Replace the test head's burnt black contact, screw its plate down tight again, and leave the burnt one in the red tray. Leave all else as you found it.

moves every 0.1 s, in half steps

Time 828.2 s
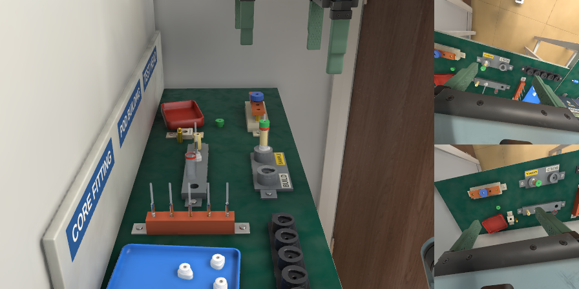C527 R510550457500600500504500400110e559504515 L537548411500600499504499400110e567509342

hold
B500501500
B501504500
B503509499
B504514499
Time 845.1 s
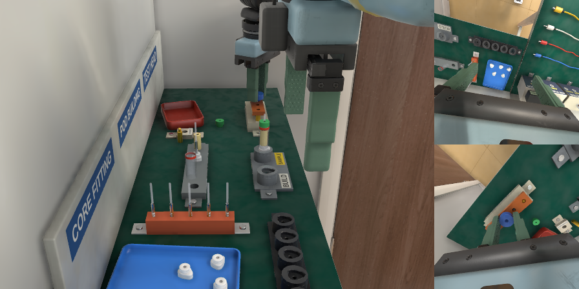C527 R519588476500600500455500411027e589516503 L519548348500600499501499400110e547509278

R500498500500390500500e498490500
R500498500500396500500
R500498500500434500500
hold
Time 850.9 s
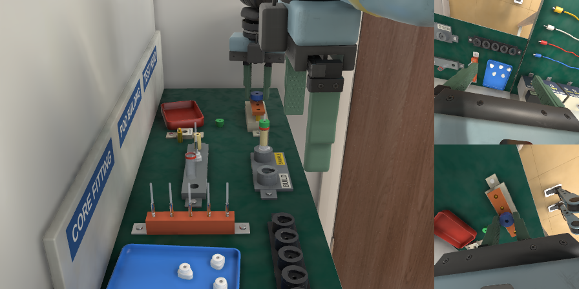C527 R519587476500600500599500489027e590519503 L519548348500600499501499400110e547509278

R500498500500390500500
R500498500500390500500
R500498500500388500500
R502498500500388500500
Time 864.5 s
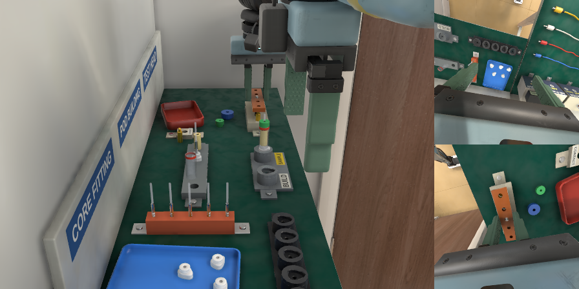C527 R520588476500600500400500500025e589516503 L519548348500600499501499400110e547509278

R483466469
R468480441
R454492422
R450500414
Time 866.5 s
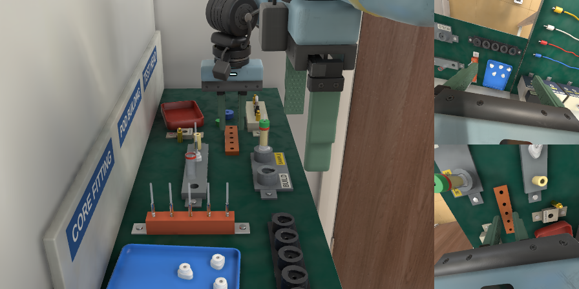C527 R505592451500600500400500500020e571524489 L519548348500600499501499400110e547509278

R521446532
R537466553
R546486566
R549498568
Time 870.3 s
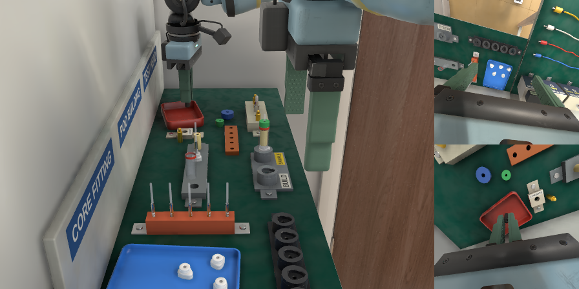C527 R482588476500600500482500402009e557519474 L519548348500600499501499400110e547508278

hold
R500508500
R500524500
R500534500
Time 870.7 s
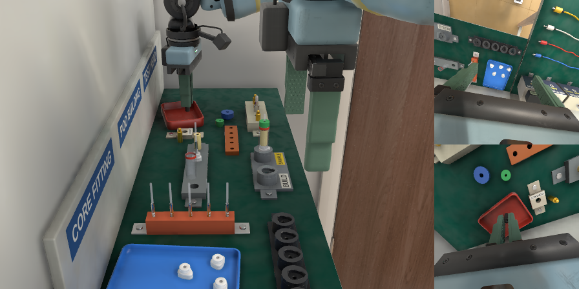C527 R482592476500600500482500402009e557520473 L519548348500600499501499400110e547508278

R500532500
R500522500
R500514500
R500506500
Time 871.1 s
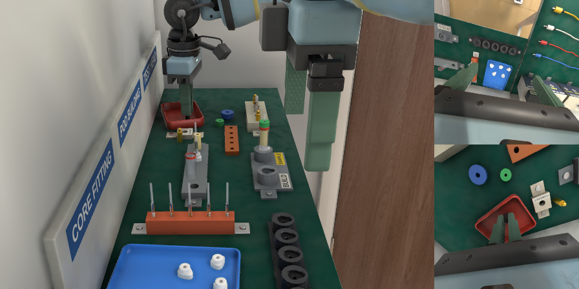C527 R482596476500600500482500402009e556523471 L519548348500600499501499400110e547508278

hold
hold
R500502500500500500515
R500496500
R500478500
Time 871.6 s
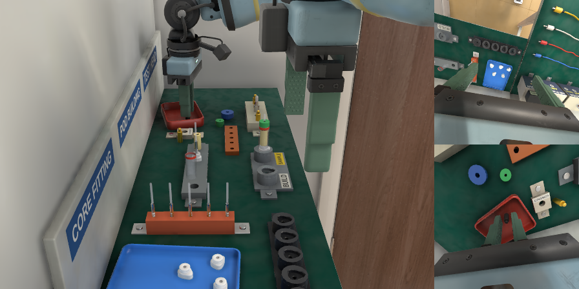C527 R482596476500600500482500402023e556523471 L519548348500600499501499400110e547509278

R499458494500500500505
R499460464500492500500
R497472426500484500500
R495486402500480500500
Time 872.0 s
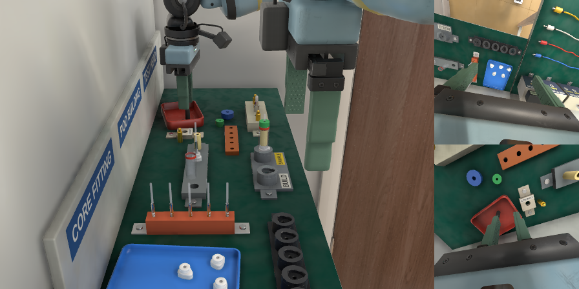C527 R481588468500600500488500401028e557520473 L519548348500600499501499400110e547508278

R494496398500480500500
R496508418500484500500
R497514450498490500500
R498510476
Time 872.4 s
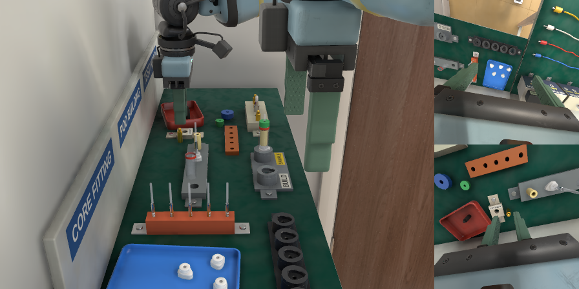C527 R480589451500600500500500400028e554521468 L519548348500600499501499400110e547508278

R499504494
hold
hold
R496504502500500500492
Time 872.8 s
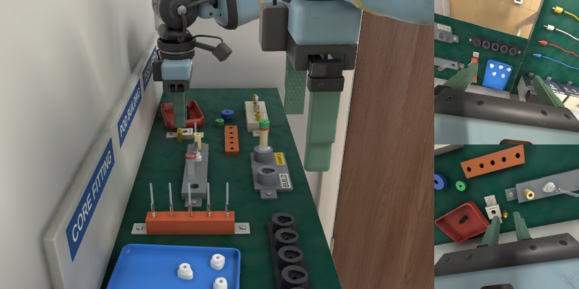C527 R480590450500600500500500400028e554521468 L519548348500600499501499400110e547508278

R493510507
R494520505
R498528502
R500530500
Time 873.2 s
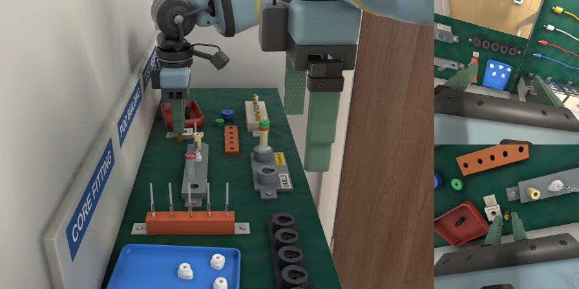C527 R479595451500600500500500400020e553523465 L519548348500600499501499400110e547508278

R500524500
R500514500
hold
R500500500
hold
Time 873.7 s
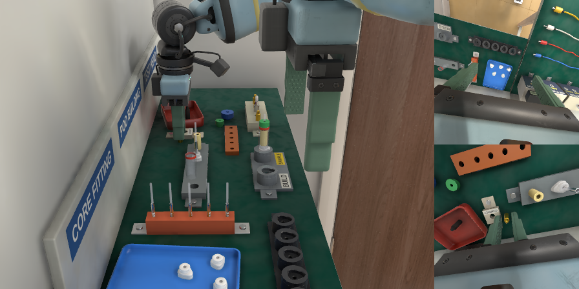C527 R479597451500600500500500400020e553524464 L519548348500600499501499400110e547508278

R500500500500500498486
hold
hold
hold
hold
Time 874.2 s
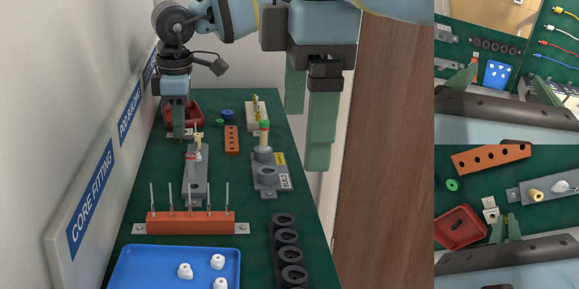C527 R479597451500600500500500400009e553524463 L519548348500600499501499400110e547508278

R500498500502500500497
R500492500
R500482500
R500472502500504500500
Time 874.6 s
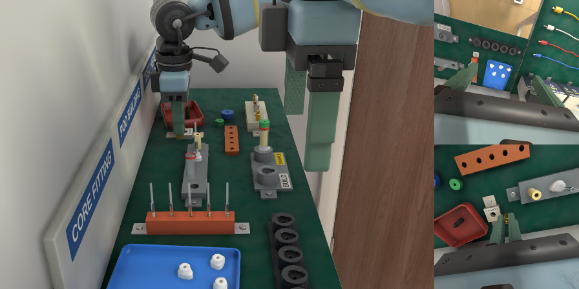C527 R479594451501600501500501400008e553523464 L519548348500600499501499400110e547508278

R502454502500520500500
R511438505500540500500
R536446517500560500500
R563466532500574500500
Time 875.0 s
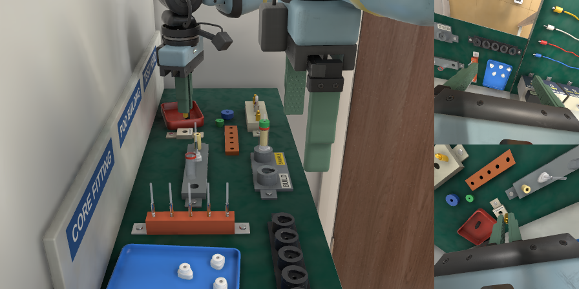C527 R484583453500600501466501406008e556519472 L518548348500600499501499400110e547508278

R578486543500582500500
R583496544500586500500
R584500542500586500500
R584500540500586500500
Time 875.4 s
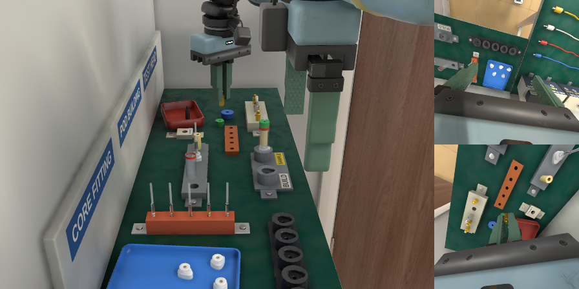C527 R503582463500600501417500445008e571519490 L519548348500600499501499400110e547509278

R584502542498584498500
R580504541498578498500
R561514532500562500500
R542526520500544500500
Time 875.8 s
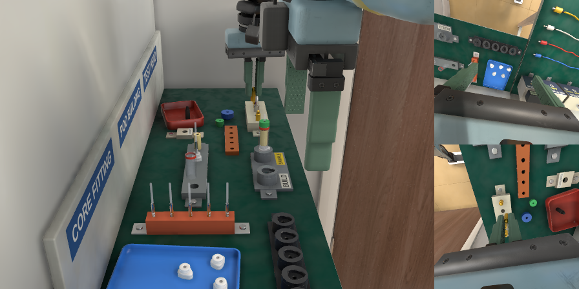C527 R518584470499600500400499493008e586517501 L519548348500600499501499400110e547508278

R521528508500524498500
R506520503
R498510500
R500504500
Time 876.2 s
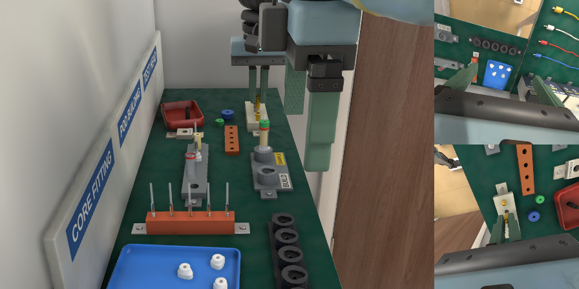C527 R519588471500600500400500500008e588518502 L519548348500600499501499400110e547508278

hold
hold
R500502500
R498506500
R498510500
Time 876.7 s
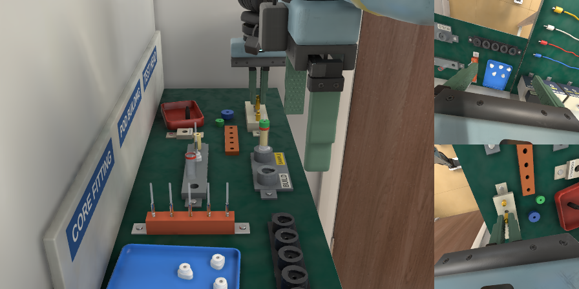C527 R519589471500600500400500500008e588518502 L519548348500600499501499400110e547508278

R500510500
R500510500
R498510500
R498510500
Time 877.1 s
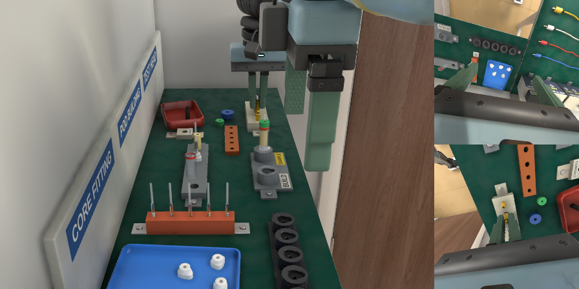C527 R519591471500600500400500500008e587519501 L519548348500600499501499400110e547508278

R500510500e498496500
R500510500
R500508500
R500510498
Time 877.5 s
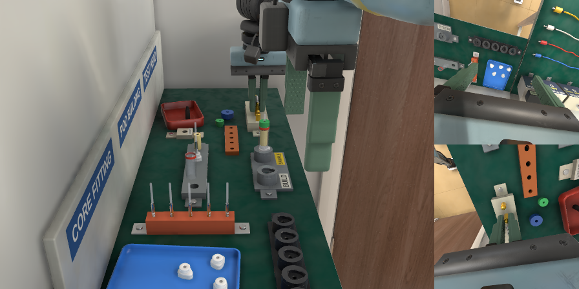C527 R519593471500600500400500500008e587519501 L519548348500600499501499400110e547509278

R500512500
R500512500
hold
hold
hold
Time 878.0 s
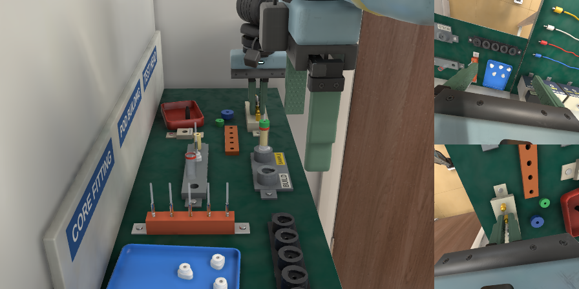C527 R519594471500600500400500500008e587520501 L519548348500600499501499400110e547509278

R500502500500500500514
R500496500
R500472500
R498448496500500500512
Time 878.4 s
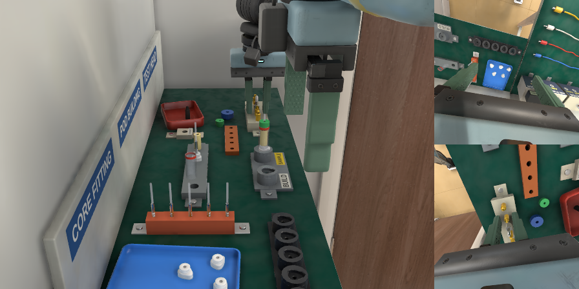C527 R519592471501600500400501500022e587519501 L518548348500600499501499400110e547509278

R484448475
R467464453
R456482436500500500500
R449498430
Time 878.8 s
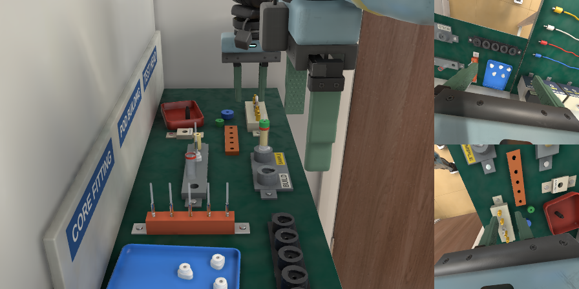C527 R513584462500600500400500500034e580519497 L519548348500600499501499400110e547508278

R454518434
R465536445
R479540468
R493534489
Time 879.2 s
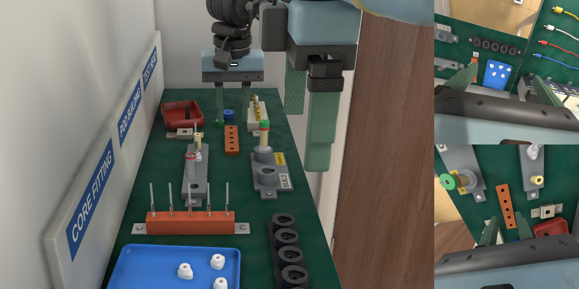C527 R505590451501600500400501500034e571524488 L519548348500600499501499400110e547509278

R500520500
hold
hold
hold
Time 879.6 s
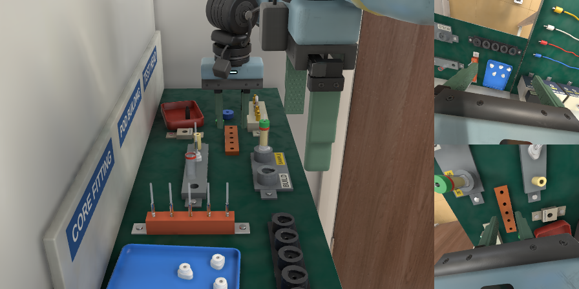C527 R505592451500600500400500500034e571525488 L519548348500600499501499400110e547508278

R500518498
R500536498
R500538498
R498526500
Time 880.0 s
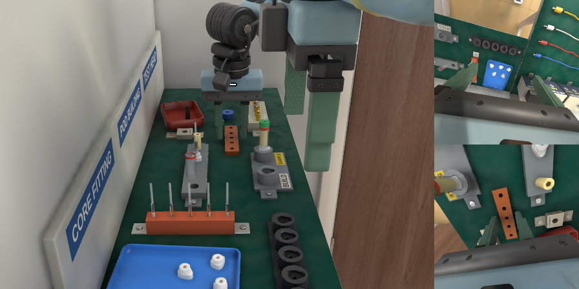C527 R505599450500600500400500500034e571527487 L519548348500600499501499400110e547509278

R500514500
hold
hold
R500500500500500500487
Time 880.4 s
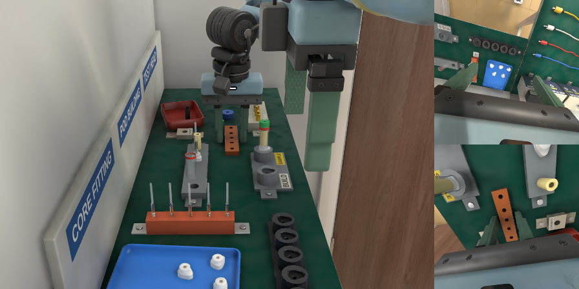C527 R505600450500600500400500500032e571528486 L519548348500600499501499400110e547508278

hold
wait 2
R500498500500500500494
R500486500
R500470500
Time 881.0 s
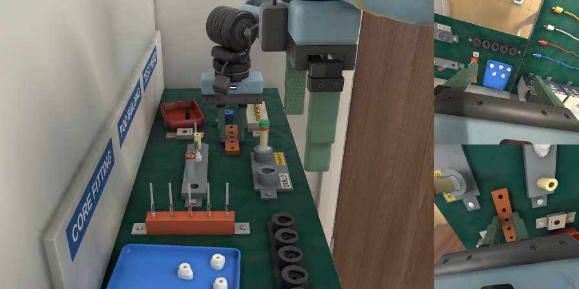C527 R505599450500600500400500500025e571527486 L519548348500600499501499400110e547509278

R500448500
R502432504
R510430521
R524440544
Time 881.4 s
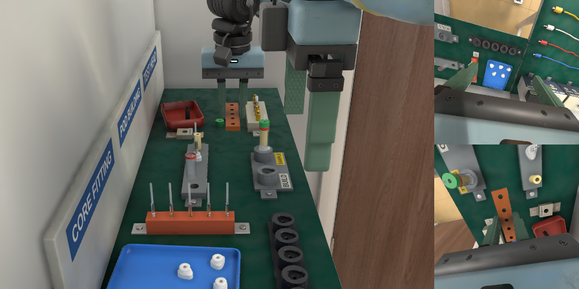C527 R506586452500600500400500500025e572522490 L519548348500600499501499400110e547508278

R536464567
R544488580
R546502584
R543504576
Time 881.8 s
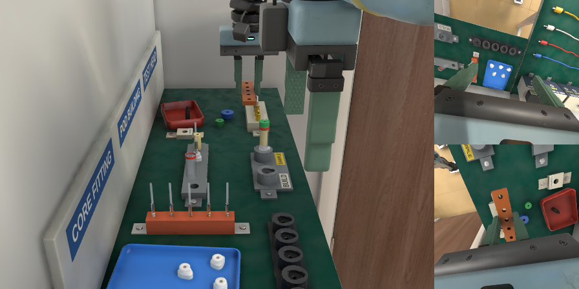C527 R515581468500600500400500500025e584517500 L519548348500600499501499400110e547509278

R531512553
R515522529
R505516512
hold
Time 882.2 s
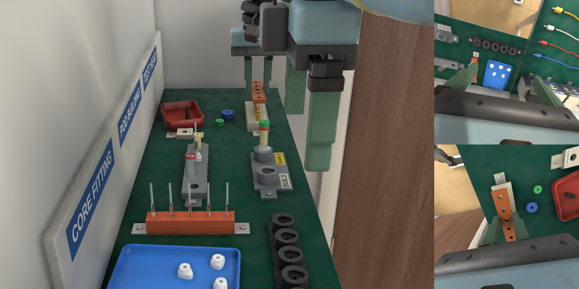C527 R519584476500600500400500500025e590516503 L519548348500600499501499400110e547509278

R500500500
hold
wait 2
R498502498
R498504498
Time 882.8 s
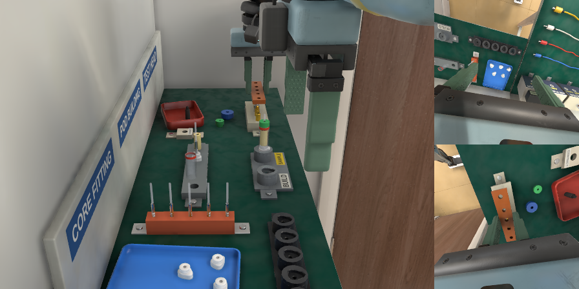C527 R519585476500600500400500500025e590516503 L519548348500600499501499400110e547508278

R500506498
R500508498
R500510500
R500512500
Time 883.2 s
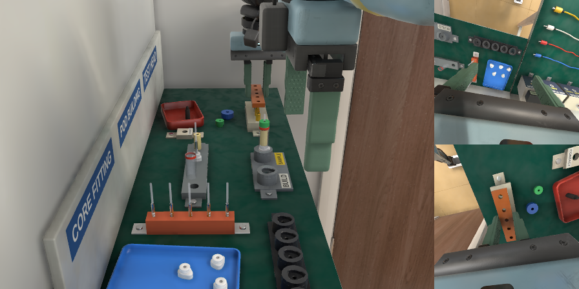C527 R519587476500600500400500500025e589517503 L519548348500600499501499400110e547509278

R500512500
R500512500
R500510500
R500510500e498496500
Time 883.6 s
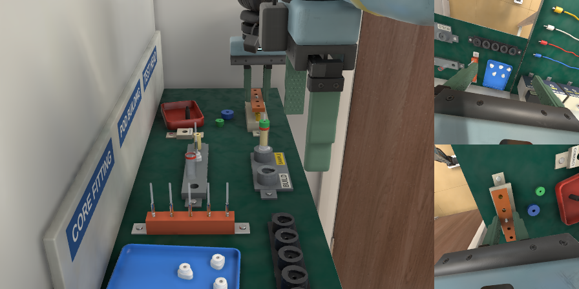C527 R519589476500600500400500500025e589518503 L519548348500600499501499400110e547509278

R500510500
R500510500
R500508500
hold
hold
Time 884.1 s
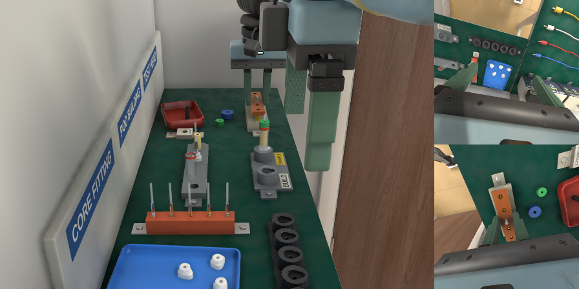C527 R519591476500600500400500500025e588518503 L519548348500600499501499400110e547509278

R500500500500500500512
R500496500
R500478500
R494460503
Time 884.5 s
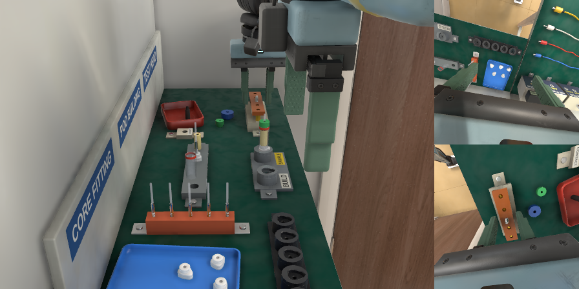C527 R519589476500600500400500500037e589517503 L519548348500600499501499400110e547509278

R468464505
R441484510
R429510511
R437530510
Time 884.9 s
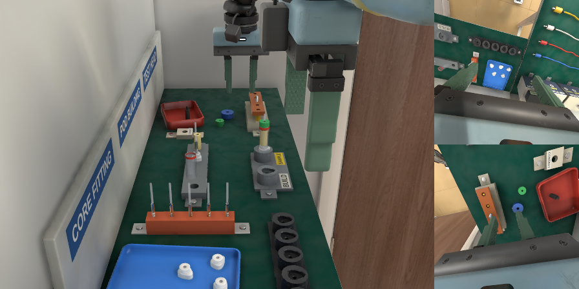C527 R509585478500600500400500500037e581518498 L519548348500600499501499400110e547509278

R460538506
R484534504
R498520502
hold
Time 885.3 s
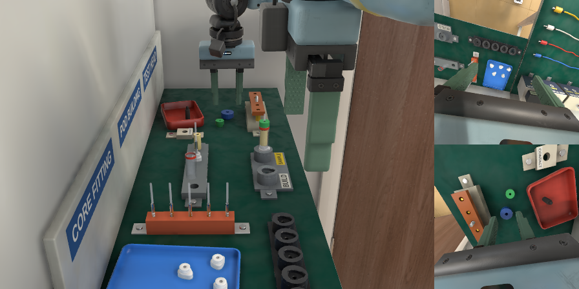C527 R503592479500600500400500500037e577521494 L519548348500600499501499400110e547509278

hold
R500520498
R500540500498500500500
R502540500
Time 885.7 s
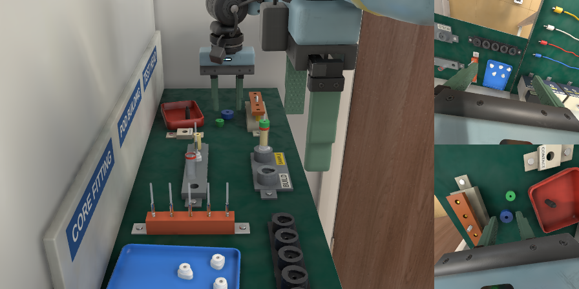C527 R504596478500600500400500500037e576523493 L519548348500600499501499400110e547509278

R500526502
R500514500
hold
hold
R500498500500500500486
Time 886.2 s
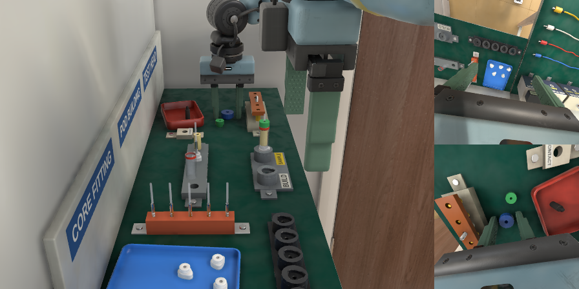C527 R504600479500600499400500500037e576525493 L519548348500600499501499400110e547509278

hold
R500500500
R500500500500500500494
R500498500
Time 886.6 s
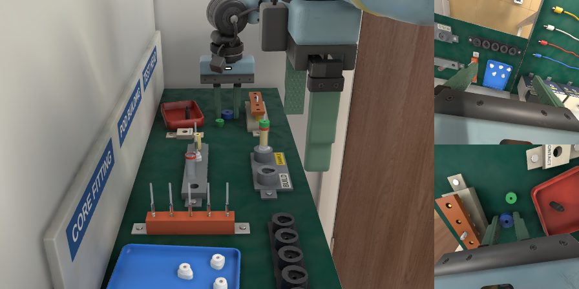C527 R504599479500600499400500500027e576524493 L519548348500600499501499400110e547509278

R500486500
R500472500500492502500
R500454500500458502500
R502442500500422500500
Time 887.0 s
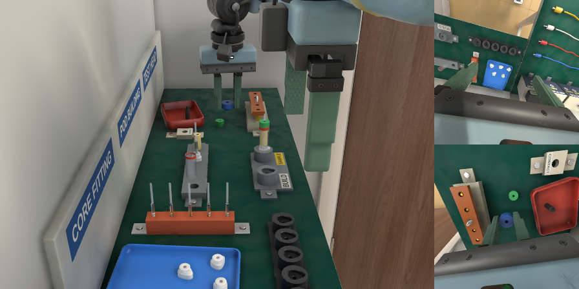C527 R504592479499600500402499478027e577522494 L519548348500600499501499400110e547509278

R506440499500402500500
R514448499502396500500
R528462497502394500500
R542476494500394500500
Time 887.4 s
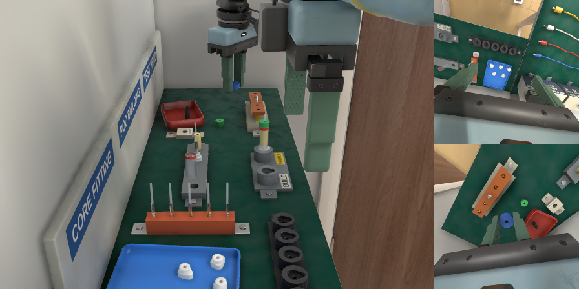C527 R508582478499600500445500416027e580517498 L519548348500600499501499400110e547509278

R551490491500394500500
R555500491500396498500
R544512494500412498500e528488517
R530520495500432500500
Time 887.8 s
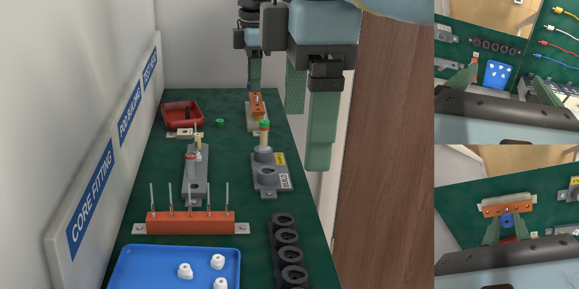C527 R518583476500600500513500401027e588514503 L519548348500600499501499400110e547509278

R514516497500462500500
hold
hold
hold
R500502500
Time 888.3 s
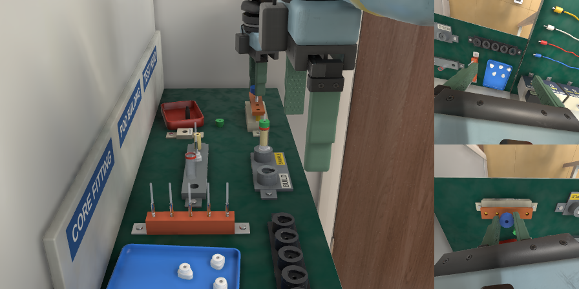C527 R519584476500600500523500403027e589514504 L519548348500600499501499400110e547509278

R500504500
R500508500
R500510500
R500510502
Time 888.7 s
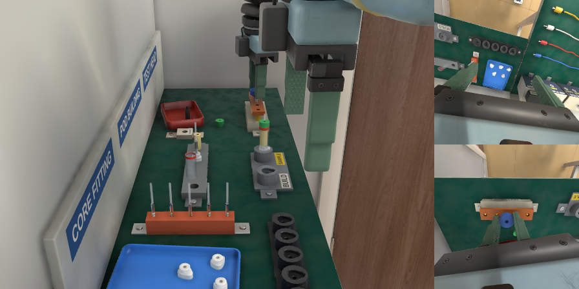C527 R519586476500600500523500403027e589514504 L519548348500600499501499400110e547509278

R500510502
R500514500
R500518500
R500516500
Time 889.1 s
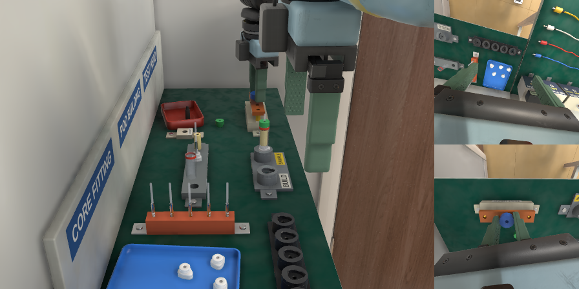C527 R520588476500600500523500403027e589515503 L519548348500600499501499400110e547509278

R500500500 L500500500
hold
hold
hold
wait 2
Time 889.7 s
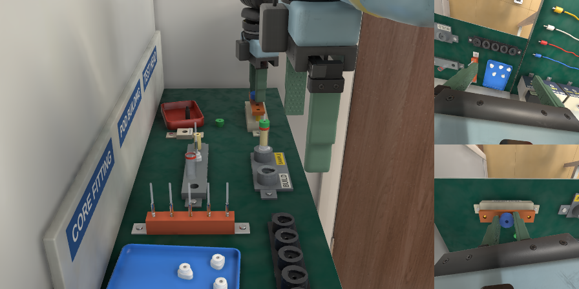C527 R520588476500600500523500403027e589515503 L519548348500600499501499400110e547509278

R498500500500546500500
R498500500500592500500
R498500500500610500500
R498500500500610500500
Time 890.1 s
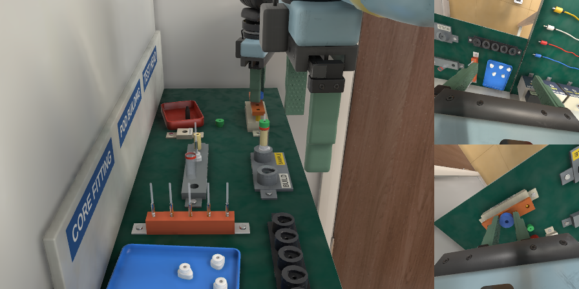C527 R520588476500600500460500408027e589516503 L519548348500600499501499400110e547509278

R498500500500610500500
R498500500500610500500
R498500500500610500500
R500500502500612500500e500498500
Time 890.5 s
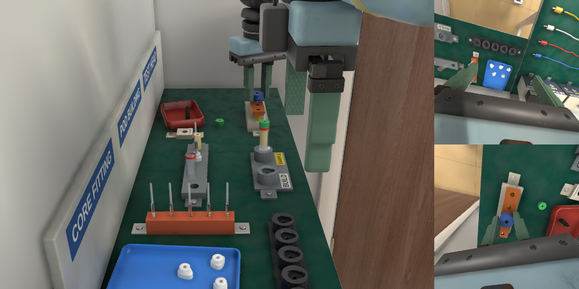C527 R519588476500600500406500467027e589517503 L519548348500600499501499400110e547509278

R500500502500612500500
R500500502500612500500
R500500502500610500500
R500502502500610500500
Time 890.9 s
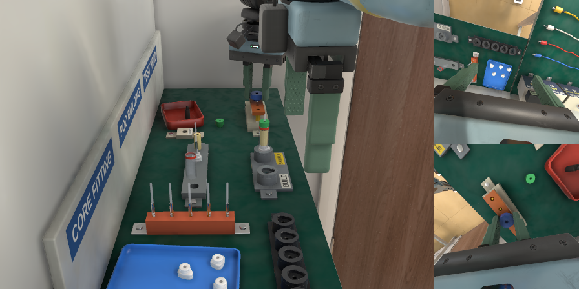C527 R519588476499600500412500547027e590517503 L519548348500600499501499400110e547509278

R500502502500610498500
R502502502500612498500
R502502502500612500500e500498502
R502502500500612500500
